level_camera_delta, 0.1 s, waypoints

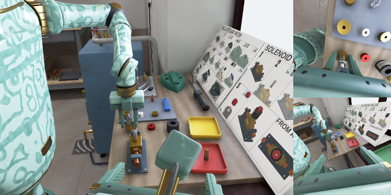R 11 229 218, 16 36 92, 98 4 -19, 110. L -82 435 672, -1 100 0, 100 1 3, 35. Camera 465, -2 45 90, 100 5 0

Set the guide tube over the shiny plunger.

R499500500 L510441480500454500490
